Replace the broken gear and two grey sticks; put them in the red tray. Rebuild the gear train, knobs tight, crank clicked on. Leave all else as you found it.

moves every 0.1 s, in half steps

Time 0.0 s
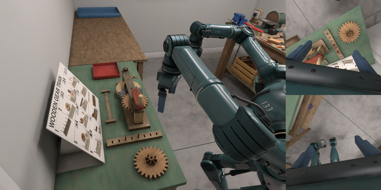C539 R569625462500600500544500590110e639583487 L528608372500600500456501410110e551566301

R500500500500500500460 L500500500500500500460
R503500499500514500460 L506504506500488500460
R508502496500534500460 L514510516500470500460
R513504494500560500460 L524516528500448500460
R518506492500582500460 L534520540500430500465e513476528
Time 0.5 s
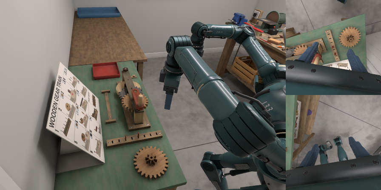C539 R570626461500600500564500577080e640583487 L531610375500600500475500403078e551564303

R521508489500594500464 L541524547500418500500e519470535
R523508489500598500500 L542526547500412500500e522470540
R520508490500600500500e520486499 L541526547502410501500e523472542
R521506489500600500500e520484497 L541526547502410501500e526472546
R521506489500600500500e520486499 L541526547500410500500e527474548
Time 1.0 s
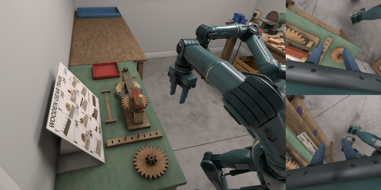C539 R576628458500600500600500491044e645580487 L543617388500600500558500418052e557557314

R520508490500598500500e520490499 L541524547500414500500e528476551
R518506492500582500500e515492499 L533520539500430500500e527480542
R513504492500562500500e511494498 L524516528502448501500e515490529
R508502495500536500500e507494498 L514510516502468501500e502500513
R503502499500516500500
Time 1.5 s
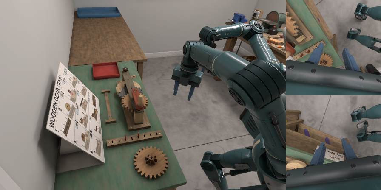C539 R580629457500600500580500440044e649577487 L549621396500600500589500455052e562553324

hold
hold
hold
B501499501
B503496504
B505493508
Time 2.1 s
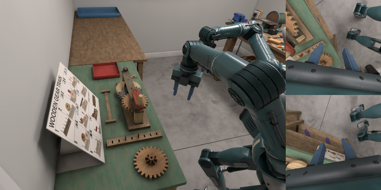C539 R579629457500600500579500439044e648577488 L548621396500600500590500456052e562553324

B508489513
B511486517
B513482521
B516479524
B518476528
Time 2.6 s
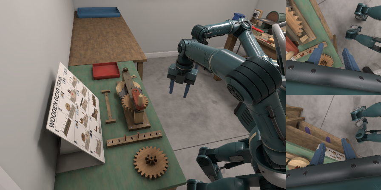C539 R571629462500600500583500444044e638577497 L545621399500600500592500462052e562553328

B521473531
B522470534
B524468537
B526467540
L500500500 B528465542
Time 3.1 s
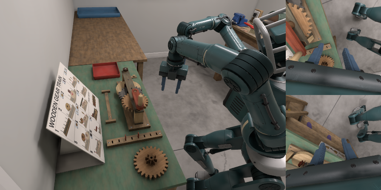C539 R553629472500600500590500456044e617577514 L535621406500600500597500475052e563553337

B529463543
B530462544
B530462545
B530462546
B530461546
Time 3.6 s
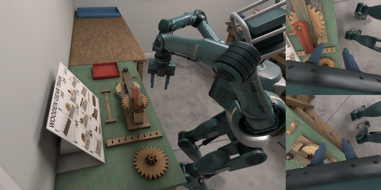C539 R530629480500600500596500472044e586577532 L524621412500600500600500492052e562553348

B531461546
B530462545
B529463544
B528464543
B527465541
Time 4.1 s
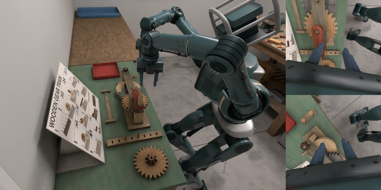C539 R506629483500600500599500488044e553577544 L511621415500600500600500508052e559553359

B526467538
B524470536
B522472533
B519475530
B517477526
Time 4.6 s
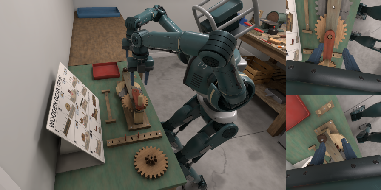C539 R488629484500600500600500500044e526577550 L501621417500600500598500520052e556553367

B514480523
B512484519
B510488515
B507491511
B504494507
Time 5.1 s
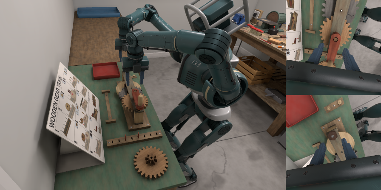C539 R479629483500600500600500506044e512577551 L497622417500600500597500526052e554553371

hold
hold
L500504500
L503522503
L507544505
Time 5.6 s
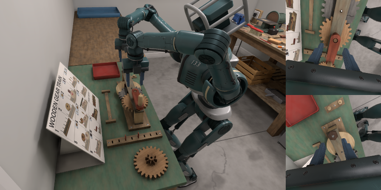C539 R479629483500600500600500506044e511577551 L497625417500600500597500526052e553553371

L508558503503500499500
L506560502
L502552501
L501536503e492504505
L500518500
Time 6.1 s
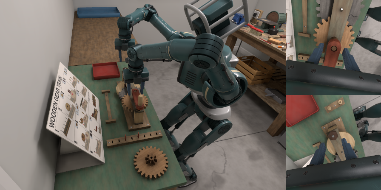C539 R479629483500600500600500506044e511577551 L498637418500600501596499526052e550556370

L500506500
hold
L500500500500500500470
hold
hold
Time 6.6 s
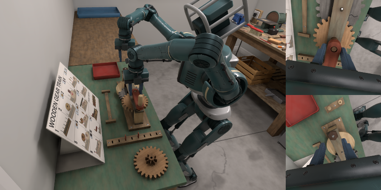C539 R479629483500600500600500506044e511577551 L498637418500600501596499526034e550556371

hold
hold
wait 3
L500488500
L500476500
L500466500
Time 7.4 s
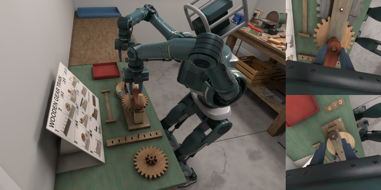C539 R479629483500600500600500506044e511577551 L498635418500600501596499526033e550556371

L500466500
L501464498
L500460500
L500472500
L500490500
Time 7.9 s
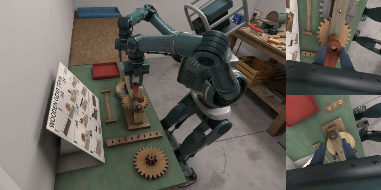C539 R479629483500600500600500506044e511577551 L498626418500600501597500526033e553554370

hold
hold
R500502500500520500500 L496512475498510499500
R500504500500542500500 L490524445497520501500
R500504500500564500500 L484536415499528502500e501538432
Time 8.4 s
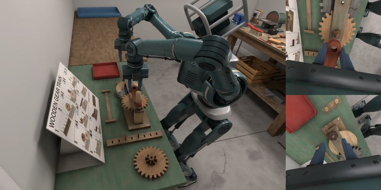C539 R479630483500600500599500486044e511577551 L497630410500600500599500517033e553556366

R500504500500578500500 L482544398499534502500e504552418
R500506500500588500500 L483552389499538502500e504568412
R500508500500592500500 L483556389497538501500e508570420
R500506500500592500500 L482560391497538501500e511570429
R500506500500592500500 L481564393497538501500e512572438
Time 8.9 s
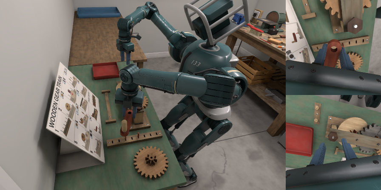C539 R479631483500600500565500424044e513574551 L492642385498600501599502486033e555573345

R502506501500592500500 L482568396497536501500
R502508501500592500500e503496499 L483570400499534502500
R500506500500592500500e501498498 L485574407499534502500e512564462
R499508502500594500500e496504499 L486578414499532502500e510566467
R500506500500594500500e496506501 L491576437499522502500
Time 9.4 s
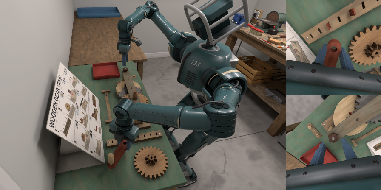C539 R479633483500600500479500402044e513572550 L488664358497600502589503454033e558590334

R499506502500592500500 L495566466499512502500
R499506502500592500500e498504499 L498550489
R500506500500592500500 L499534496
R500508500500590500500 L500516500
R500506500500582500500e495506502
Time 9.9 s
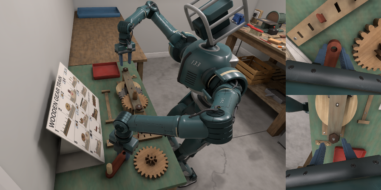C539 R479635483500600500418500443044e513573550 L488673355497600501587504451033e557596333

R500506500500566500500
R499504502500546500500 L500506500500500500519
R500502500500524500500
hold
hold
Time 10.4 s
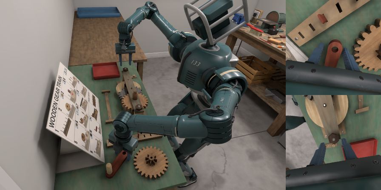C539 R479636483500600500403500475044e513573551 L487673355496600501587504451052e557596333

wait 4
R499498497
hold
hold
hold
R500524500 L504476501499502497500
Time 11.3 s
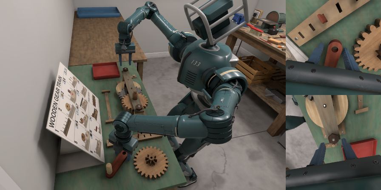C539 R479635483500600500403500475044e513573550 L487673355496600501587504451052e557596333

R500548500501498498500 L506446506499508497492
R499552502 L510418531500526500500
R499540502500498500475 L519412558500544500500
R500522500 L527412578499560497500
R500508500 L529414589499570497500
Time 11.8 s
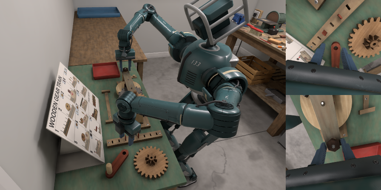C539 R479646483501600500404501474035e510577550 L491654365498600501569503428044e559589334

L531416596499578497500e491458524
L534424600499580497500e485458529
L536438607499584497500e478464532
L538454607499586497500e473472535
L531476590499572497500
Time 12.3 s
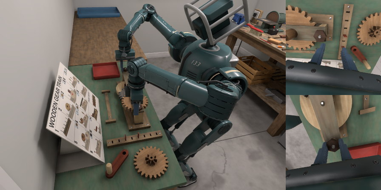C539 R479646483501600500404501474029e510577550 L500636392500600500502500400044e555579341

L522490563498552499500
L511498534500526500500
hold
hold
hold
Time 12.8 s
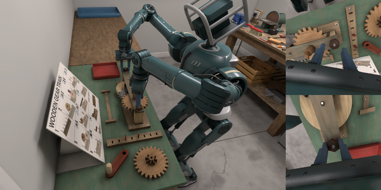C539 R479646483501600500404501474029e510577550 L503635401500600499478499403044e552578344

hold
hold
L498500499
hold
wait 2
L499524497501506498500
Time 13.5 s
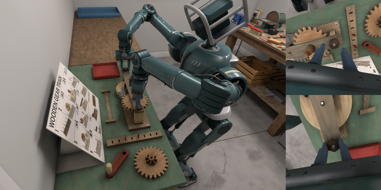C539 R479646483501600500404501474029e510577550 L503635400500600499478499402044e552578344

L499548496501510498500
L499552496
L501540498
L500522500
L500508500
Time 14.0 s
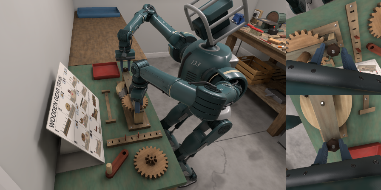C539 R479646483501600500404501474029e510577550 L503645400501600500474500403044e550583343

hold
L500500500500500500475
hold
hold
hold
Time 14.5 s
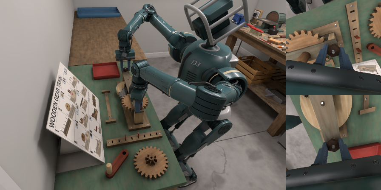C539 R479646483501600500404501474029e510577550 L503645400501600500474500403030e550583343

hold
hold
R500500500500452500500 L500500500502452501500e505486504
R500500500500404500500 L500500500502404501500
R500500500500382500500 L500500500502382501500e511474506
R500500500500380500500 L498500499502382501500
